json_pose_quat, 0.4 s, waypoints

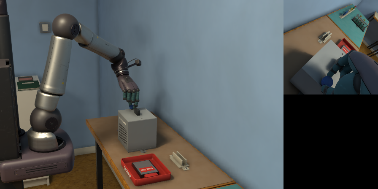R 445 116 1002, 1 1 -100, 20 -98 -1, 9, tips 17 30 124, 17 64 125, 7 45 63, -11 43 56, -22 42 51. Camera -39 -1246 1493, 35 89 -29, 93 -36 1
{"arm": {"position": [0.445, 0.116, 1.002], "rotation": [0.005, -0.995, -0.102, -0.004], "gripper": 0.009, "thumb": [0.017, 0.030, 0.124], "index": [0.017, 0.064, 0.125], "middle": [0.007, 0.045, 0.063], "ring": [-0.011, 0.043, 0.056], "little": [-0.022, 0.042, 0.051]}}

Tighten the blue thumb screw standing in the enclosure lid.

{"arm": {"position": [0.446, 0.115, 1.002], "rotation": [-0.001, -0.969, 0.249, 0.001], "gripper": 0.000, "thumb": [0.028, 0.057, 0.113], "index": [0.020, 0.041, 0.116], "middle": [0.007, 0.046, 0.063], "ring": [-0.011, 0.044, 0.055]}}
